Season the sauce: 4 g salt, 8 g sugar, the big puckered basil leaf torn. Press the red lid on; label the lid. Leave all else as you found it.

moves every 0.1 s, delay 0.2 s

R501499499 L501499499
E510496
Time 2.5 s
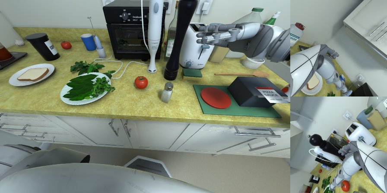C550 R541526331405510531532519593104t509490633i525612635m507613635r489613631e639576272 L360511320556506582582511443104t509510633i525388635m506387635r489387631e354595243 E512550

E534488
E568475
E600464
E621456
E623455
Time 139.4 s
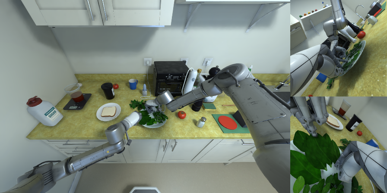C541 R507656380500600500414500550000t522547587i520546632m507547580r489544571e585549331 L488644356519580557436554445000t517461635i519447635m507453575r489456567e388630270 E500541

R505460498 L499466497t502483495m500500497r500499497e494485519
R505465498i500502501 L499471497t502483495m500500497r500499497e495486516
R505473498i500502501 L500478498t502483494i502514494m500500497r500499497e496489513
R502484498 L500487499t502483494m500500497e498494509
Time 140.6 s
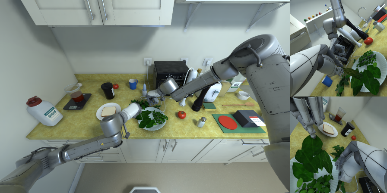C541 R509636380500600500414500550000t522547587i519551634m507547580r489544571e586529328 L488627355519580557436554445000t517458635i523446636m507452568r488453560e384623280 E500541

Lt502485495
Lt502485495
Lt502485495
Lt502485495
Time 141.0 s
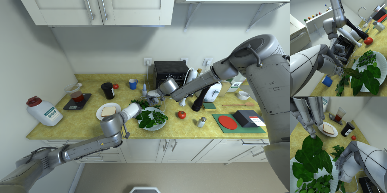C541 R509636380500600500414500550000t522547587i519551634m507547580r489544571e586529328 L488627355519580557436554445000t517458635i523446636m507452568r488453560e384623280 E500541

Lt502485495
Lt502485495
Lt502485495
Rt500501502i499504501 Lt502485495
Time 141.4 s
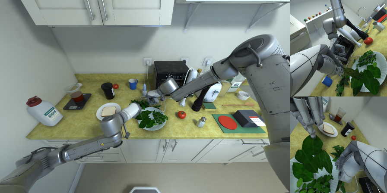C541 R509636380500600500414500550000t522547587i519551634m507547580r489544571e586529328 L488627355519580557436554445000t517458635i523446636m507452568r488453560e384623280 E500541

Rt498499518i497519504 Lt502485495
Rt493481541i497535505 Lt502485495
Rt489457544i498547502 Lt502485495
Rt489446526i500542497 Lt502485495
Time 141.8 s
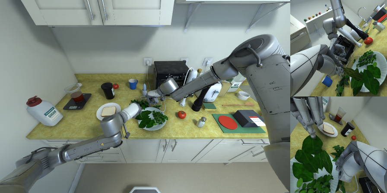C541 R509636380500600500414500550000t520546607i517566638m507547580r489544571e586529328 L488627355519580557436554445000t517458635i523446636m507452568r488453560e384623280 E500541

Rt493462507i500529495 Lt502485495
Rt497482498 Lt502485495
Rt499493498 Lt502485495
Lt502485495
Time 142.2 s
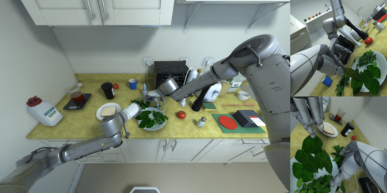C541 R509636380500600500414500550067t509494634i516609635m507547580r489544571e586529328 L488627355519580557436554445000t517458635i523446636m507452568r488453560e384623280 E500541

Lt502485495
R502495500500502502500t501506501i500497501 L499494500500498500500t502485495
R505487502499504506500t501510501i500494501 L496485503500496500500t502485495
R508480505498507510500t502512501i500491501 L494476505500494499500t502485495
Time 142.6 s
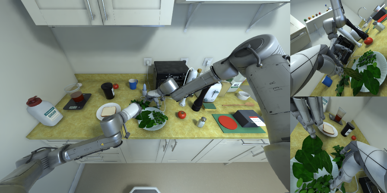C541 R509635380499600500414499551072t509491633i516611634m507547580r489544571e587529328 L488627356519580557437554444000t517458635i523446636m507452568r488453560e384623280 E500541

R510474506498510513500t502511500i500490500 L492468507499491499500t502485495
R511472507498512514500t502511500i500490500 L491463510499489500500t502485495e506487524
R511470508498512515500t502511500i500490500 L490462512498489500500t502483494i498517493e508483528
R508472509497512515500t502511500i500490500 L490463517498489499500t502480492i498519491e510484529
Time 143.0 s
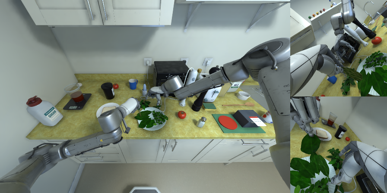C541 R512626383483599499423488562050t511506634i516599635m507547580r489544571e599532323 L484615359513580558444554437000t517458635i523446636m507452568r488453560e386619287 E500541

R504475511497512516500t502511500i500489500 L490466522499488499500t503477491i501523490e512485529
R499477513498512516500t502510500i500489500 L490470528499488500500t503474489i505525488
R496480515498512516500t501508500i500489500 L490475533499489500500t503471488i505528486
R492482517498512515500t501507500i500489500 L492480536499490500500t504468486i506530484
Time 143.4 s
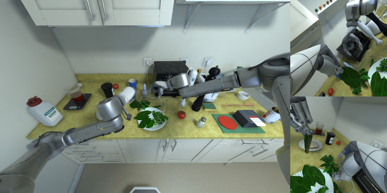C541 R513615388462592500438475575030t514520634i516585636m507547580r489544571e610541318 L479602368505582557456553428000t517459635i518446635m507452568r488453560e390613298 E500541

R488484519498512515500t501506500i500494500 L493484538499491499500t504468486
R484486520498512515500t500501500i500494500 L493487539499491499500t504468486
R483488520498512516500t500502500 L493489540500492499500t504468486e514485520
R482488520498512516500i500496499 L494490540500492500500t504468486
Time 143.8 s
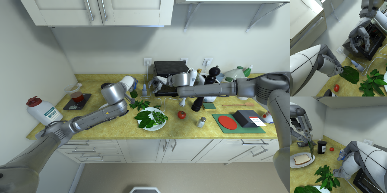C541 R508608396444583504458467584018t515527634i516575636m507547580r489544571e612556317 L476595384498583555466552421000t517459635i518446635m507452568r488453560e396607307 E500541

R481489521498512516500t501511498i502489497m500500498r500500498 L494489541500492500500t504468486
R481488521498513516500t500501500i499500500m500501500r500500501 L494489540500492499500t504468486
R481489521498513516500t500503500i500497500r500500501e473550502 L494489540500492499500t504468486
R481489520498512515500t499496501i499505501m500500501 L494490539500492500500t504468486
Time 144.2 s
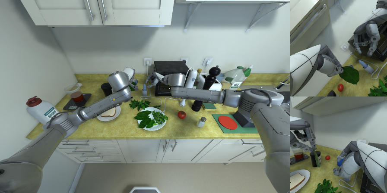C541 R500602405428569512480463591008t516533633i517567634m507547579r489544570e607575317 L474591401493584554476551417000t517458635i518446635m507452568r488453560e402601314 E500541

R480488520499512515500 L495490538500492500500t504468486
R482489518499512514500 L495492534500493499500t504468486e518484515
R484491515499510512500 L496493528500494499500t504468486
R488494509499507509500 L496494519500496500500t504468486
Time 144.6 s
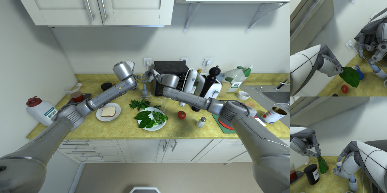C541 R493598415419554523503465594014t515529634i517572635m507547580r489544572e595592317 L472588417487585551486550414000t517458635i518446635m507452568r488453560e410595321 E500541

R493497503 Lt504468486
Lt504468486
Lt503475490i505523489
L500499499t502483494i503516493
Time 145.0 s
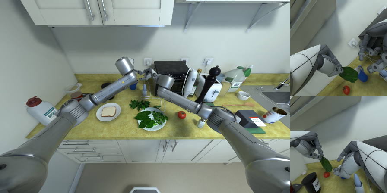C541 R490596418416547528512466593014t515529634i517572635m507547580r489544572e589599316 L471587422486585550489549414000t517459635i518446635m507452568r488453560e413592323 E500541

Lt502483494
Lt502483494
Lt502483494
Lt502483495i503516494
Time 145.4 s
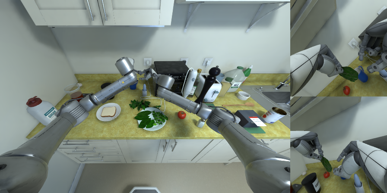C541 R490596418416547528512466593014t515529634i517572635m507547580r489544572e589599316 L471587422485585551489549414000t517458635i518446635m507452568r488453560e413592323 E500541

Lt502483495
Lt502484494 B502505505
Lt502484494 B507515516
Lt502483494i500516493 B514528530
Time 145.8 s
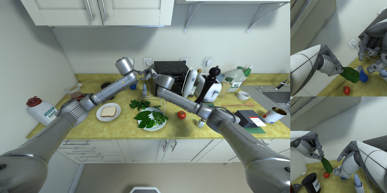C541 R490596418416547528512466593014t515529634i517572635m507547580r489544572e588599317 L470586422485585551489550414000t517458635i521446636m507452568r488453560e412592323 E500541

Lt502483494 B519540543
Lt502483494 B523549553
L494501500t502484494 B526556560
Lt502484494 B527559563
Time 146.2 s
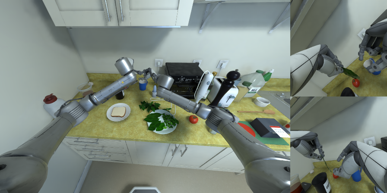C541 R489596418416547528512466593014t515529634i517572635m507547580r489544572e586599317 L469587423485585551489549414000t517458635i524446636m507452568r488453560e411592323 E500541

Lt502484495 B526559563
Lt502484495 B525555560
Lt502484495 B522549553
Lt502484494 B518540543
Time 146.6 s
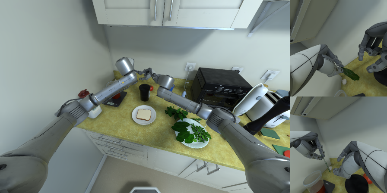C542 R490596417416547528512466593014t515529634i517572635m507547580r489544572e589599316 L471587422486585551489550414000t517458635i524446636m507452568r488453560e413592322 E500541

Lt502484494 B513528531
Lt502484494 B508515517
Lt502484495
Lt502484495
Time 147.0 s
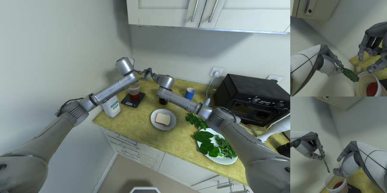C542 R491596417417548528512466593014t515529634i517572635m507547580r489544572e592599315 L472587421486585551489550414000t517458635i524446636m507452568r488453560e416592322 E500541

Lt502484495
Lt502484494
Lt502485494
Lt502485494
